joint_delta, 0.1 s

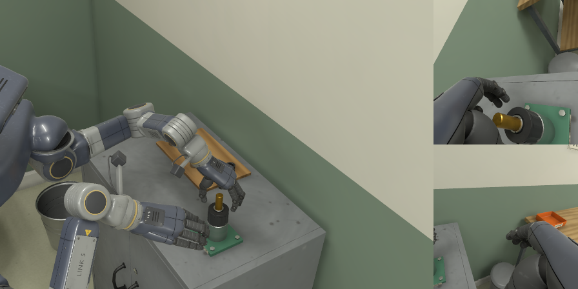R joints 29 93 -40 106 67 -97 74, 474 -40 277, 17 50 -85, 98 -2 18, 96, tips 15 -12 123, 21 106 124, 4 106 125, -13 107 122, -28 104 102. L joints 51 91 -63 99 67 -90 34, 533 228 132, 2 11 -99, -99 12 0, 67, tips 15 -6 124, 23 -88 125, 6 -88 126, -10 -40 66, -22 -39 60. Torso joints 495. Base. Camera 630 -848 1079, -9 81 -58, 99 15 6

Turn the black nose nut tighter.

R500499500501500500500500 L508487495504495504569499t500500500i500500500m500500500r500500499l500500500 B500500500
